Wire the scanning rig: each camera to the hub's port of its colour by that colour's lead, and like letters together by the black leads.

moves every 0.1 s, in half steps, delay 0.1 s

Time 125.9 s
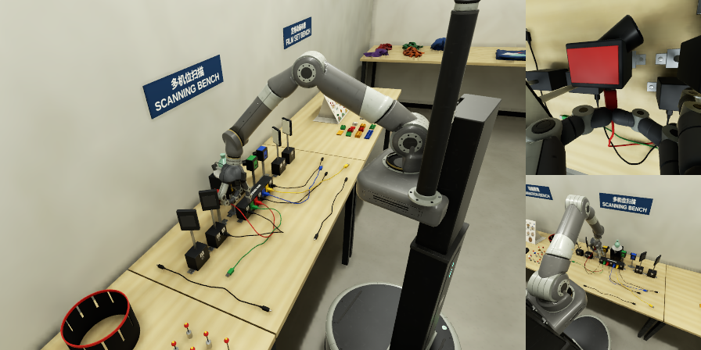C532 R450704529482595477552530580000t500486658i530603673m500508660r470596675e533572525

R501498507501500501500
R507498499503494500500
R514498492503490500500
R516498485503488503500i500505497r500499501
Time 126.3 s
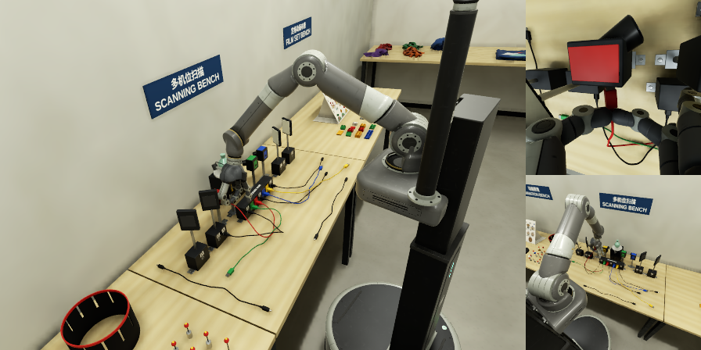C532 R450704529481596478549529582000t500487658i530602674m500508661r470595675e534571525

R513498482503488503500t500513492m500479486
R515498484503490500500m500479485
R512498489501494499500t500514491m500478485
R509500495
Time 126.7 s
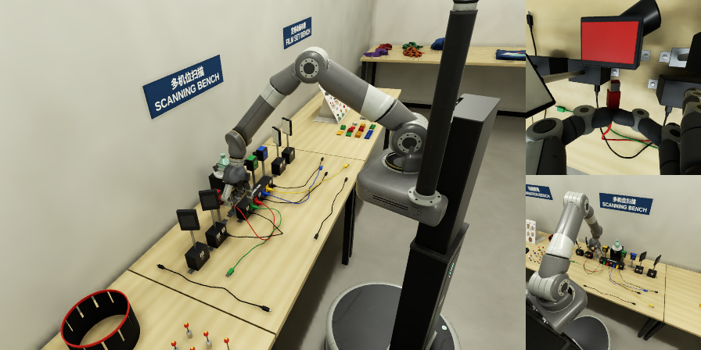C532 R454703526482596478542528587000t500487658i530606671m500508661r470595676e535568524

hold
Rt500515491m500477484
Rt500515490m500476483
R503494492500496500500
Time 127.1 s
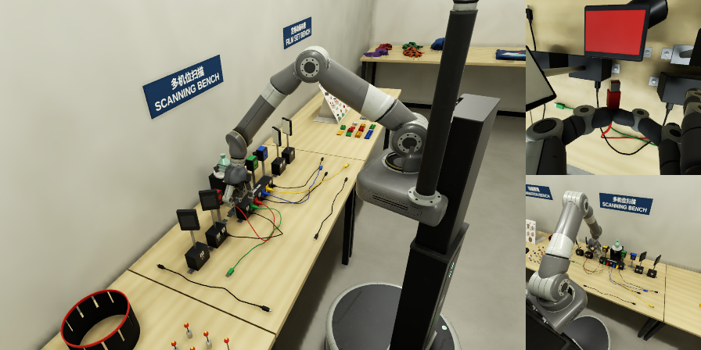C532 R455703525483596478541527587000t500488658i530607671m500508661r470594676e535568524

R514480474501490499500t500515490e510480490
R524468453507480496500e514470471
R532464435513464491500
R537470422519450488500
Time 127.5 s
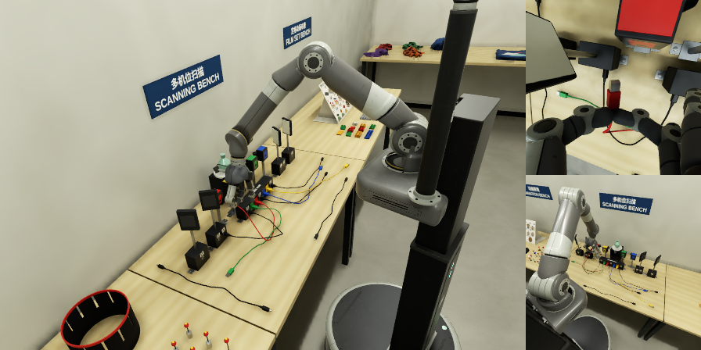C532 R459699517487597480531523592000t500488658i530607671m500508661r470594676e537564521

R537480422520446489500
R534490428522446491500
R533500433522448491500
R532508435521448494500
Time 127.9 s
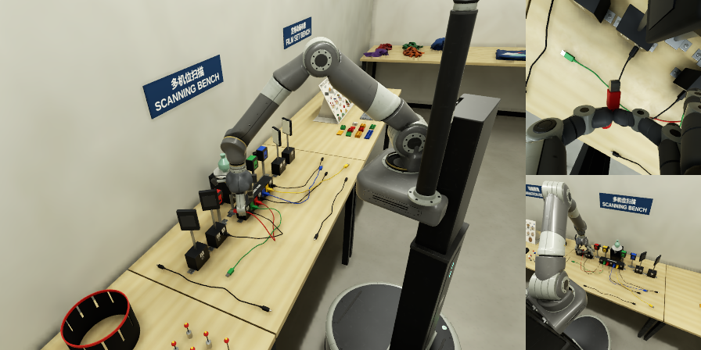C532 R467695501500600493492507599000t500488658i530607671m500508661r470594676e539559506

R532514435523448498500
R532518435524448499500
R532524435524448502500
R531530436521448505500
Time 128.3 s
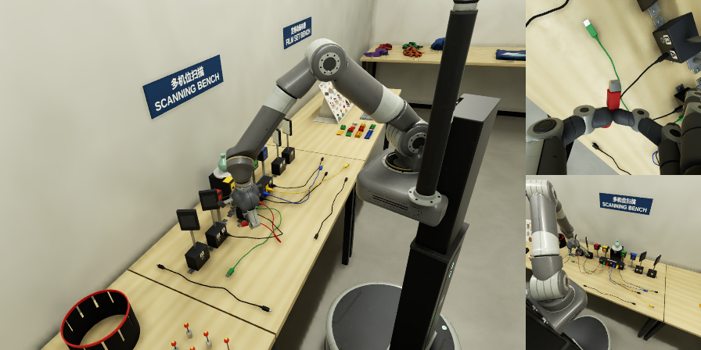C532 R474698487501599511453490588000t500488658i530607671m500508661r470594676e540558490

R532536437521450508500
R533544439519450509500
R535552435518452511500
R535560435517460512500e518530399
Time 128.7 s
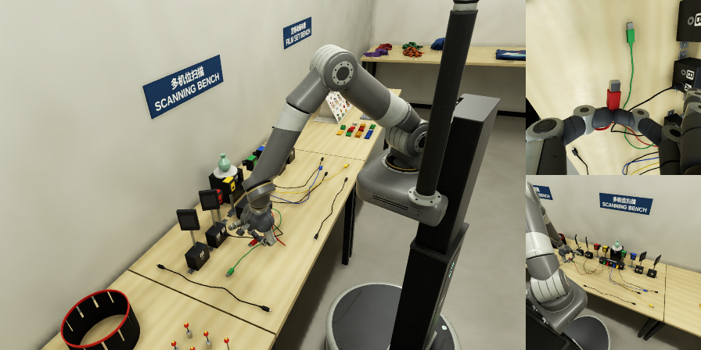C532 R480707473488596524424475560000t500488658i530607671m500508661r470594676e543559472

R535568435511474509500
R533572439504488504500
R526570449501496501500
R520562460
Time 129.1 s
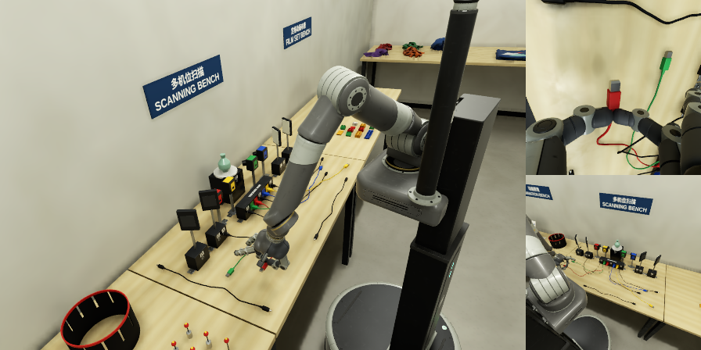C532 R488723459478594528417468545000t500488658i530607671m500508661r470594676e545568452

R515548475
R509532486
R503514494
R501504499
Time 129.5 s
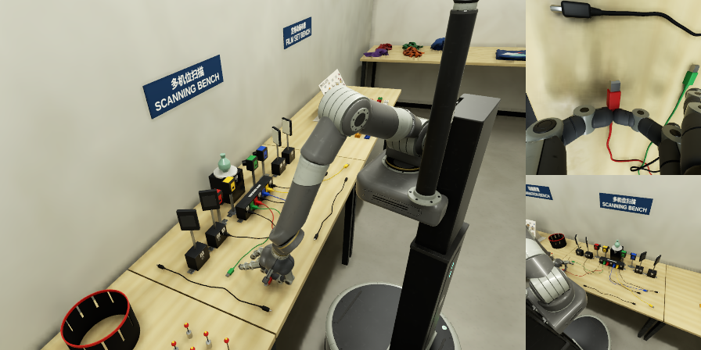C532 R490732454478594528417467545000t500488658i530607671m500508661r470594676e545577443

hold
hold
R500514500
R500526500i500501499
R501520501t500509493i500505496m500485488r500508496
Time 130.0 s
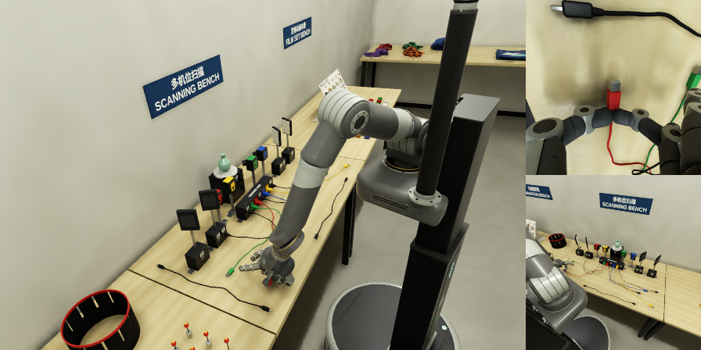C532 R490735454478594528417468545000t500488658i530607671m500508661r470594676e544579442

R500506500t500496498i500506496m500502496r500520489
Rt500487501i500515488m500514499r500519489
Rt500485502m500516500r500519487
Rt500485503i500510492r500514489
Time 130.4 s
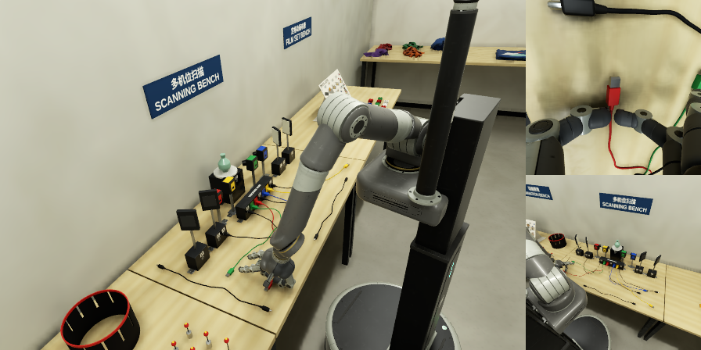C532 R490736454478594528417467545009t500483657i530613667m500515659r470613666e544581441

Rt500488502
Rt500490501i500505496m500502500
Ri500505496
Rt500493501i500505496
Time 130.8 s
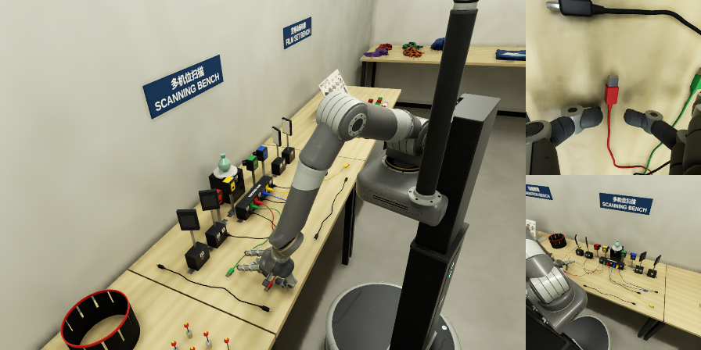C532 R490736454479594527417468545027t500474657i530618663m500524660r470624657e543580442

R503502497t500494501i500505496
R503484500i500505496
R503462500t500503502m500496500
R500440500t500507501m500495500
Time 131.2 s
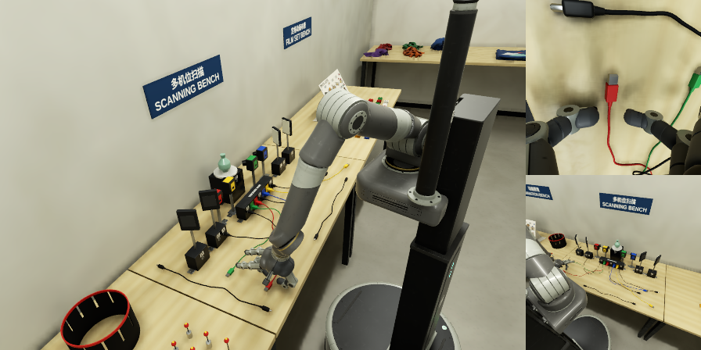C532 R490733454479594527416468545032t500469658i530623658m500524660r470624657e544579443

R500434500t500507500
R500458500t500506499
R500486503
Rt500499500m500499500
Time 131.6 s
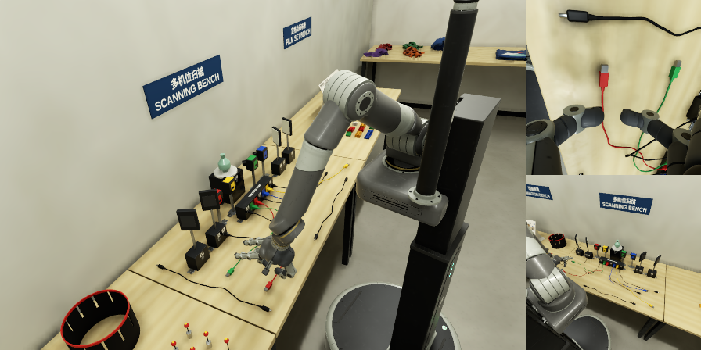C532 R491722454478594527417467545020t500476658i530623659m500519660r470624657e548569446

Rt500502498i500500499m500493497r500498502
R500504500497500500500t500502500i500502498m500500501r500501500
R500522500487498495500t500504498i500501499m500495497r500498502
R499538501476498492500t500501501i500503497m500503502r500501499
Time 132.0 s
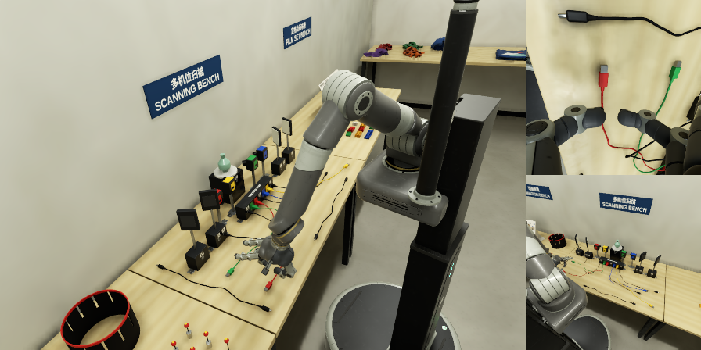C532 R490723453479594526416469545015t500478657i530621661m500516659r470625657e548569447

R496536501469500493500i500505496m500503501
R499526501466500493500
R501520501466500493500e448504609
R500520503468500492500e451514609
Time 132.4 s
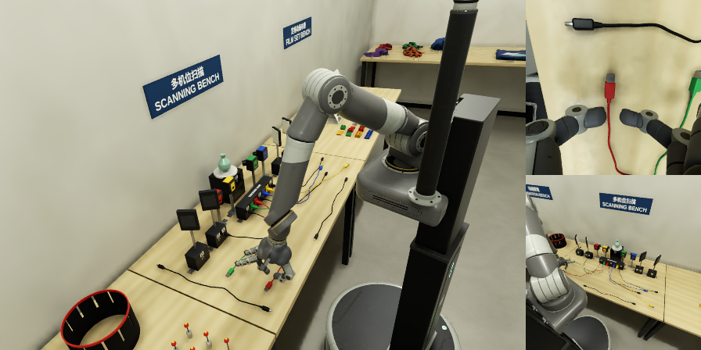C532 R490731453484599504415484550017t500479658i530623659m500519660r470622659e537571462

R497528500475500493500e454526595
R497534500480502496500e462534571
R501530499e476528536
R500518500t500506500i500501499m500495500
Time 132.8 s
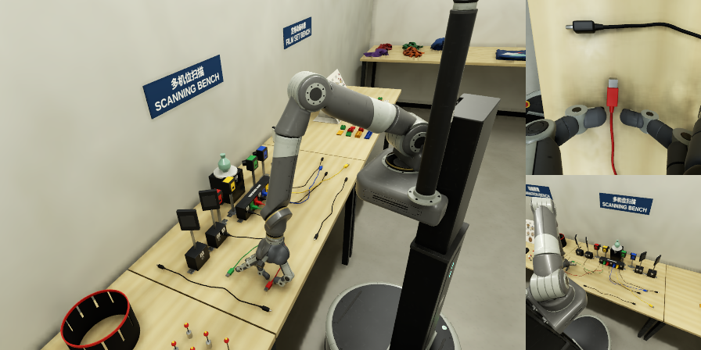C532 R490737453488599488415496552017t500479658i530624658m500519660r470622659e528576481

hold
Rm500495500
Rt500503501m500495500
Rt500503501m500495500
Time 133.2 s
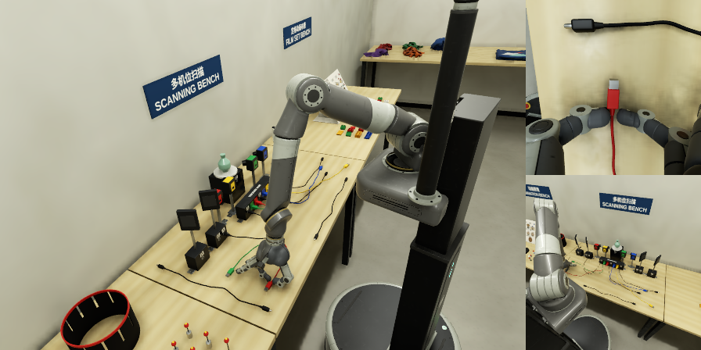C532 R490738453488598487415496552007t500484657i530623659m500514660r470622659e526578482

Rm500495500
Rt500503500m500495500
Rt500499500m500498499
Rt500502499i500500499m500495497r500501499
Ri500499501m500495497r500499500
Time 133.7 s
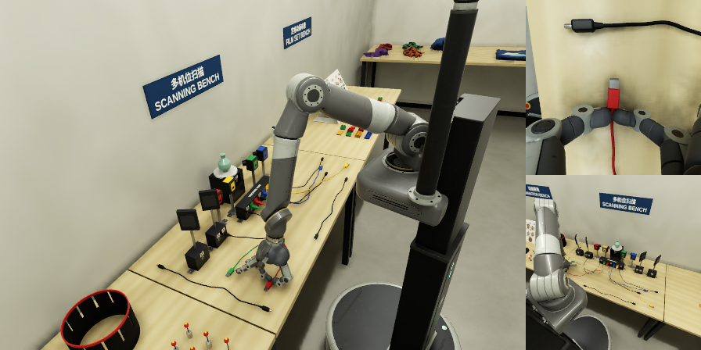C532 R490738453488598487415496552000t500486658i530623659m500509660r470622659e526578482

Rt500503499i500499501r500499501
R501494501
R501482504
R501460510499506499500r500499500
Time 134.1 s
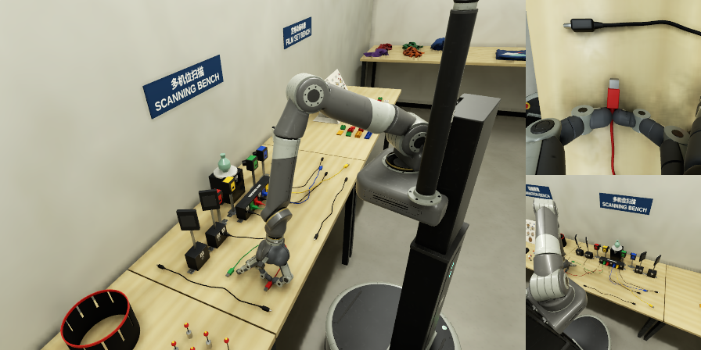C532 R490738453488598488415496552000t500486657i530620661m500509660r470620661e526577482

R503446527497514497500i500499501r500499501
R506442560497524497500i500498502r500498501
R508442582494534497500r500495503
R507444589493542496500r500497502
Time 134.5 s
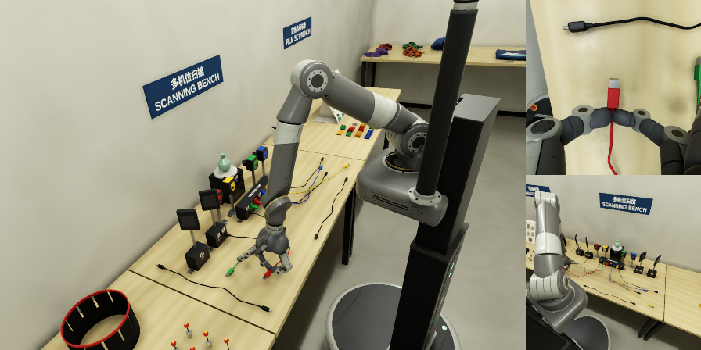C532 R490727460487598488421498561000t500486657i530620661m500509660r470619662e531568490

R508446591493546496500r500497502
R505446588493548496500r500499501
R498444586490552495500i500501499
R487442586490554495500r500501500
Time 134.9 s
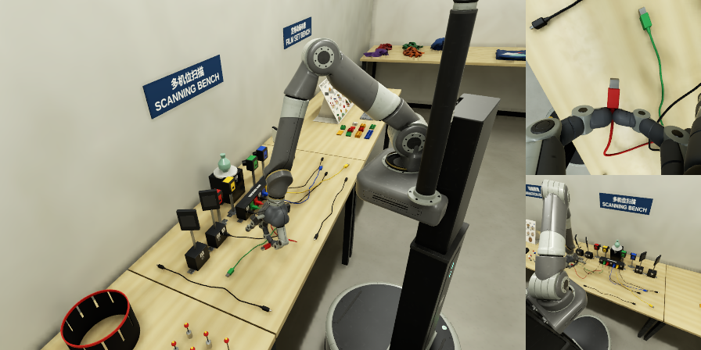C532 R492714480485598487447503585000t500486657i530618663m500509660r470615665e540557506

R473444583490554498500
R455450575492554500500i500499501
R441460569492552500500i500498501r500502498
R428472570491550503500i500499501r500503497
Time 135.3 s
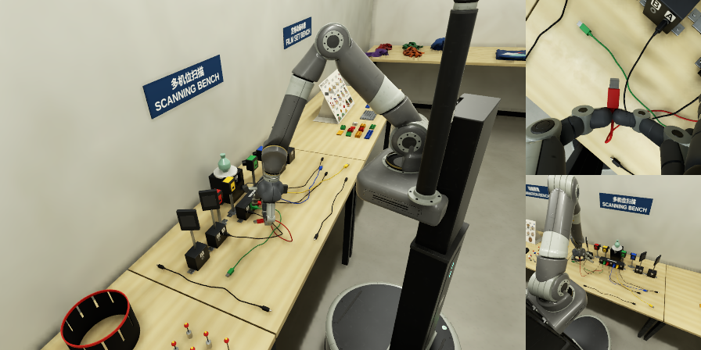C532 R486702498481597487487511599000t500486657i530619662m500509660r470616664e550551518

R424486571491548503500
R425502572494546503500i500499501r500499501e478528520
R428514567496542504500i500501499e471534519
R434520559496534504500e467536512
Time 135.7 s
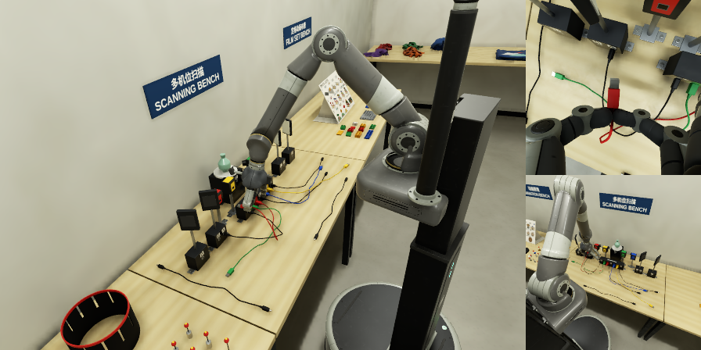C532 R469699514475596489524517595000t500486657i530618663m500509660r470619662e547554523

R442522546497524503500r500499500e467536509
R455520531500514503500i500499500r500501499
R471512519r500500499
R488504508i500497502
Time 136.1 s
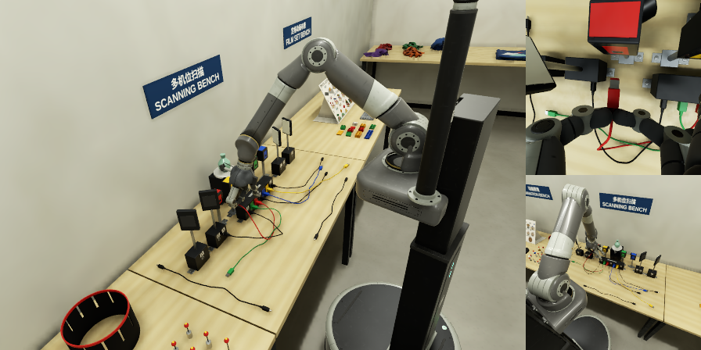C532 R456703525472596491543520588000t500486657i530619662m500509660r470616664e540562526

Ri500498502r500498501
R500500500i500497503r500498502
Ri500496503r500497502
R499502499504502502500i500497502r500497502
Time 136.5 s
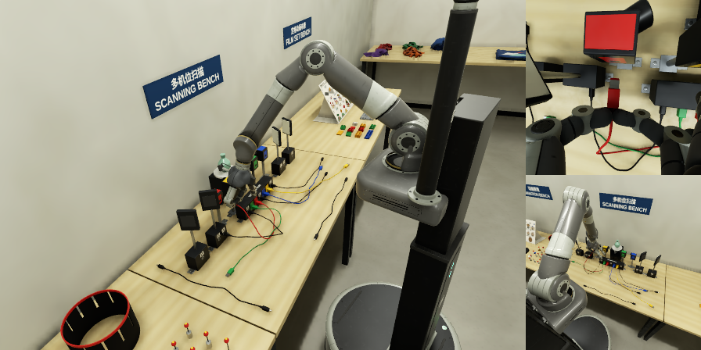C532 R455704526471595492543520588000t500486657i530616664m500509660r470615664e540564526

R497506500514502503500r500498502
R492508500524502505500i500499501r500499501
R490508498524502505500
R492504500518502505500i500499500
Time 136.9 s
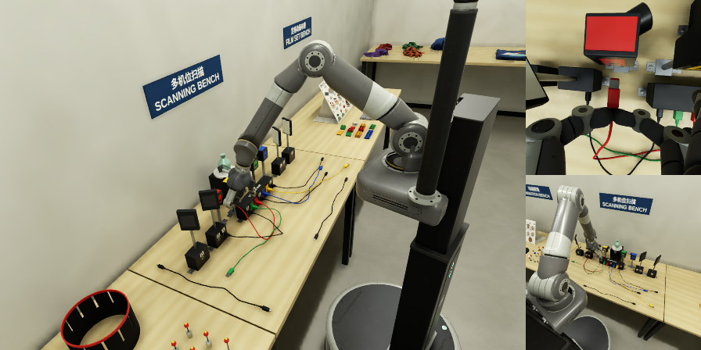C532 R454705526469595501543513589000t500486657i530613666m500509660r470613666e537563517

R490502507510500502500i500501499r500501499
R487500507r500502499
R487500507i500501499r500501500
R490500504i500499500r500499501
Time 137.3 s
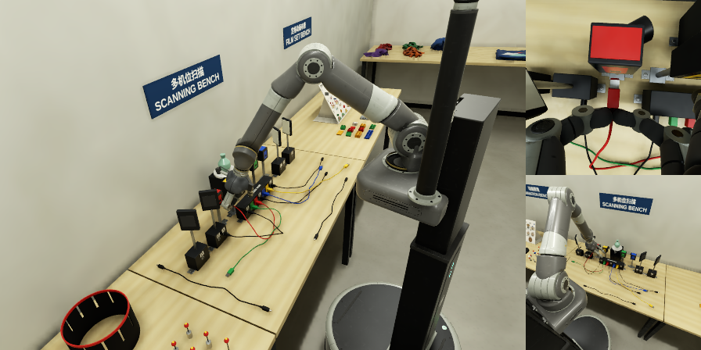C532 R451706527468594509543506590000t500486657i530613666m500509660r470613666e535564508

R490498507501500501500i500499501
R490498507r500499500
R493500504
R494500503497500503500
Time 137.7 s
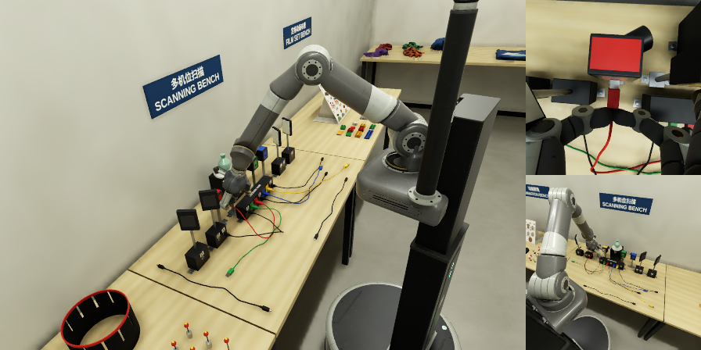C532 R449706528467594510543506590000t500486657i530613666m500509660r470612667e534565509

R494500503488500505500
R494498505480502508500i500501499r500501499
R496496507477504508500i500502498m500495498r500502499
R498494507479506503500t500503498m500494497
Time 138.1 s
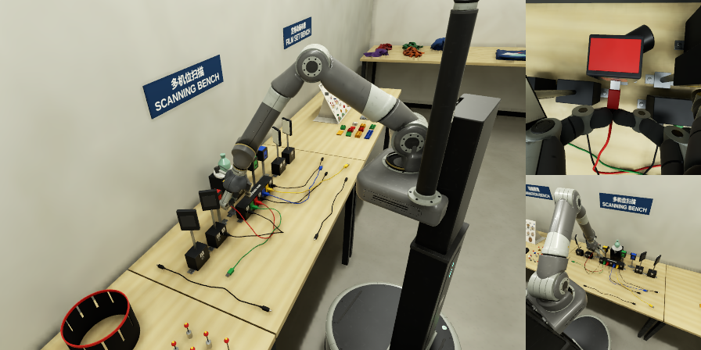C532 R449706528464593502543514589000t500486657i530612667m500509660r470612666e536565518

R498492510476508501500t500504498i500501500
R497492511477508499500i500499501m500493496r500499501
R495492515488508492500t500505498m500492496r500498501
R492494515499508487500t500506497i500500499m500492495r500498502
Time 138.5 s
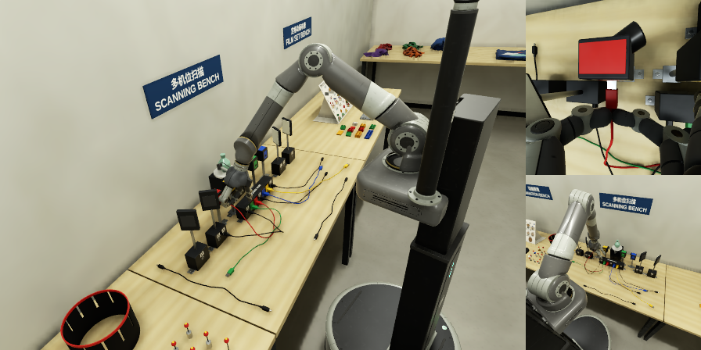C532 R449705528463592489547529583000t500486658i530614666m500508660r470614665e540567532

R494498505500506492500t500507496i500499501m500492495r500498501
R496498507i500498501m500491495r500498501
R498498510500502500500t500508496i500497502m500490495r500499500
Rm500490494r500498501
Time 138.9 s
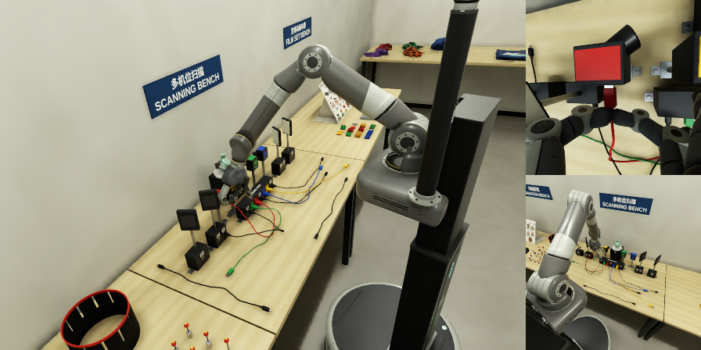C532 R449704529468594489552527581000t500486658i530612667m500507659r470611668e538567530

Rt500509495i500498501m500489494
Ri500497502m500488493r500497502
R490500510t500510494i500497502m500487492r500497502
R478498512
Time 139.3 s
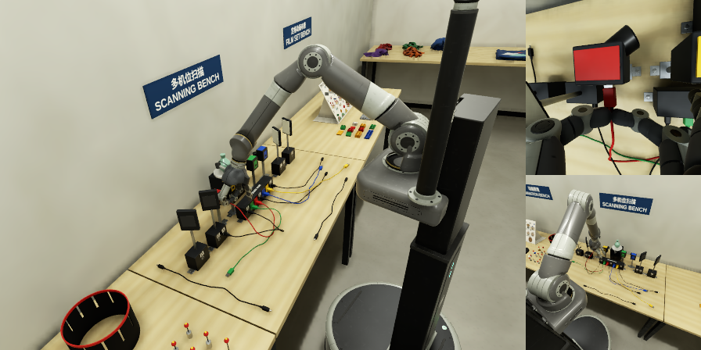C532 R449704529468594490552527581000t500486659i530609669m500507659r470609668e538567530

R470498515t500511493i500497502m500486491r500497502
R467498523
R471496522t500511494i500497502m500484491r500497502
hold
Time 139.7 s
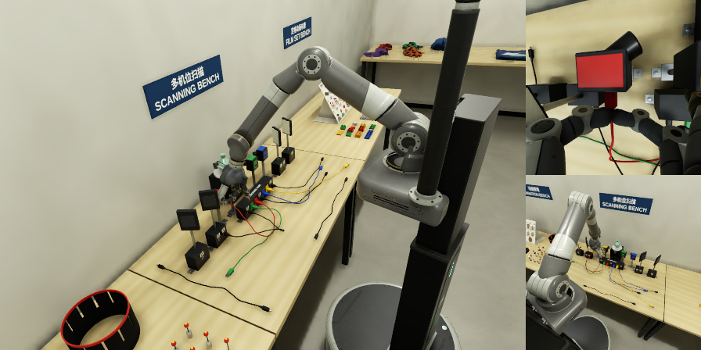C532 R447704530469594489552527581000t500486658i530606671m500508659r470606671e537569530

R471498522t500512493i500497501m500483489r500497502
hold
Rt500513493i500497501m500481489r500497502
R480498516t500511493i500501499m500484490r500500499
R493498510t500507496i500511494m500492495r500511493
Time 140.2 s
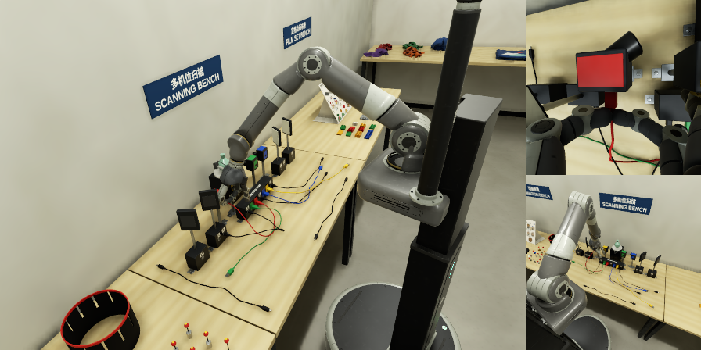C532 R447704530469594489552527581000t500486658i530602673m500508659r470602673e537569530

R498498507t500495500i500516490m500508500r500520487
R498498507t500493501i500519486m500512501r500519487
R497498506t500492501i500514489m500513502r500512490
Rt500493500m500507501
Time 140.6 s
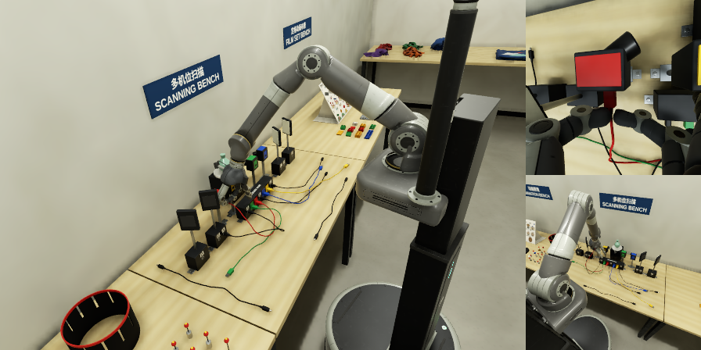C532 R447704530468594490552526581006t500483658i530616664m500513659r470619662e538568530

Rt500494500m500502500r500502498
R497500500r500503497
R508486503500502500500r500503497
R527466508500506497500r500505496
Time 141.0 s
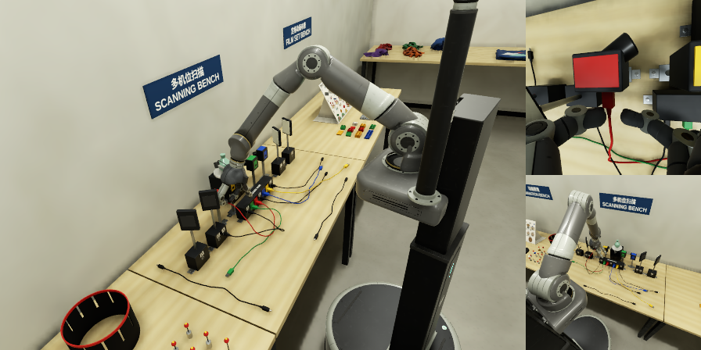C532 R447704530468594490552526581018t500478657i530625657m500519660r470620661e538568530

R554466520500514497500t500501500
R578480537502520496500t500502500r500505496
R587496553502526493500t500503500r500504496
R586504560500530492500r500502498
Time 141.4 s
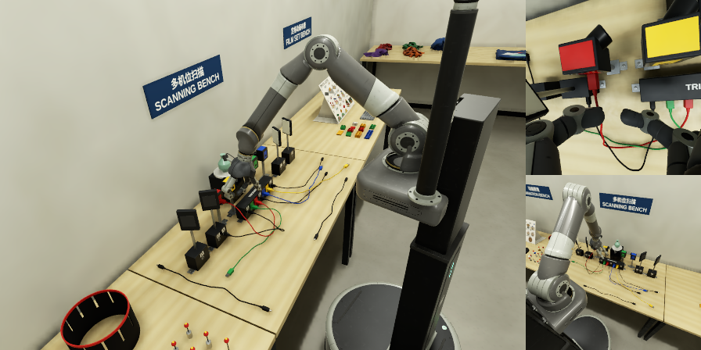C532 R458698535469595494560525576020t500477658i530625657m500519660r470623659e545559528

R584510564500532492500e528480509
R584512564500534492500
R581514564500536492500
R580514562500538492500
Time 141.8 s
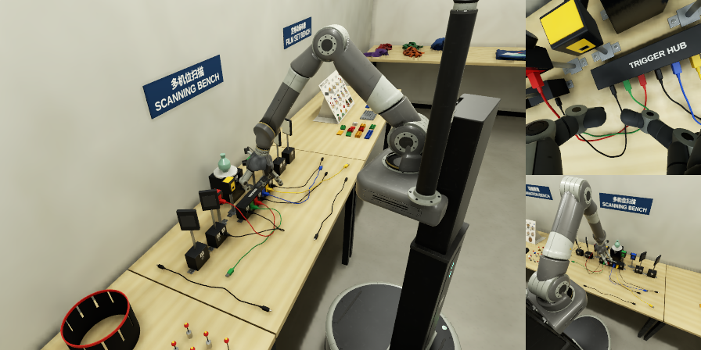C532 R478700549474596501579521558018t500479658i530625657m500519660r470625657e551554529

R581514564500538492500
R583514565499540490500
R583514565496542490500
R580514562496540490500
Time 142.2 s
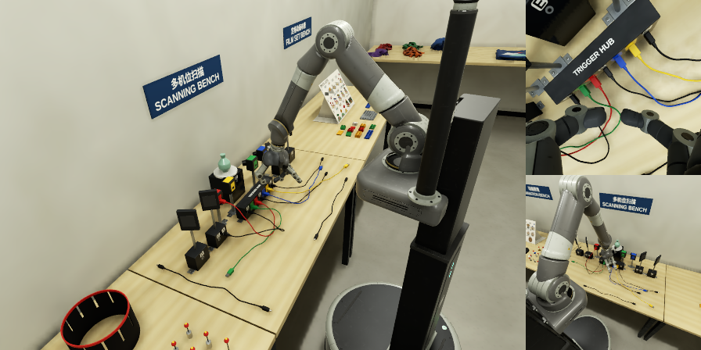C532 R496703564481598507594516532018t500479658i530625657m500519660r470625657e554552530

R581516564496540490500
R581514564497542491500
R581514567496542493500e509508530
R580514565496540493500e513512537
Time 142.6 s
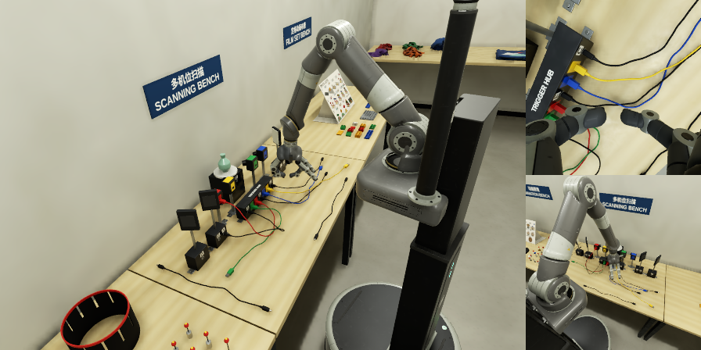C532 R515706578490599508599510499018t500479658i530625657m500519660r470625657e555553534

R581514567493538493500e511514539
R581514564493538493500e513516540
R581514564495536494500e515518543
R581514567494534497500
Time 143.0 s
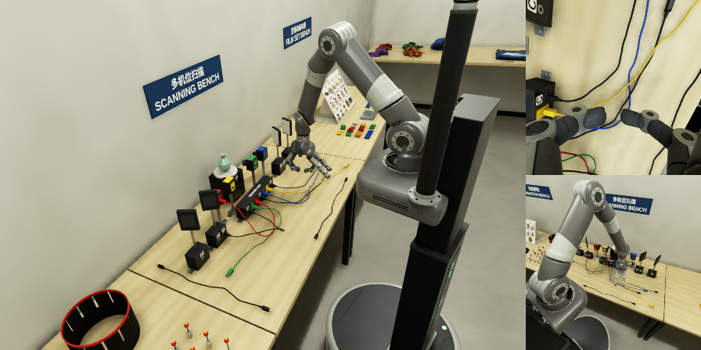C532 R533709592497600505595504469018t500479658i530625657m500519660r470625657e559556544

R583514565494532497500
R583514565494530497500
R581516564494526497500
R580514565496522498500
